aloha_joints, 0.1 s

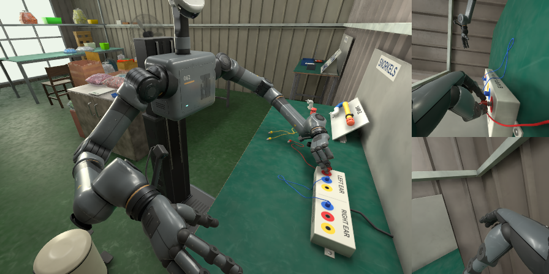R joints -14 45 31 103 -102 35 -155, 557 -455 243, 69 50 -52, 70 -64 32, 96, tips 17 -13 122, 29 106 123, 6 107 125, -18 107 121. L joints 37 55 -57 75 -20 34 29, 666 146 72, 70 -35 -63, 15 93 -35, 0, tips 16 -35 124, 25 -59 125, 6 -44 68, -13 -42 60. Torso joints 632. Base. Camera 651 -610 559, -53 67 -51, 79 62 0
[0.646, 0.962, -0.995, 1.317, -0.342, 0.592, 0.511, 0.00, 0.016, -0.035, 0.124, 0.025, -0.059, 0.125, 0.006, -0.044, 0.068, -0.013, -0.042, 0.060, -0.247, 0.788, 0.539, 1.796, -1.774, 0.608, -2.697, 1.00, 0.017, -0.013, 0.122, 0.029, 0.106, 0.123, 0.006, 0.107, 0.125, -0.018, 0.107, 0.121, 0.632, 0.000, 0.000, 0.000]

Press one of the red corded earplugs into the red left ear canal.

[0.645, 0.961, -0.995, 1.315, -0.342, 0.592, 0.509, 0.00, 0.018, -0.040, 0.122, 0.025, -0.054, 0.124, 0.006, -0.044, 0.068, -0.013, -0.042, 0.060, -0.246, 0.788, 0.538, 1.796, -1.775, 0.608, -2.697, 1.00, 0.017, -0.013, 0.122, 0.029, 0.106, 0.124, 0.006, 0.107, 0.125, -0.018, 0.107, 0.121, 0.632, 0.000, 0.000, 0.000]
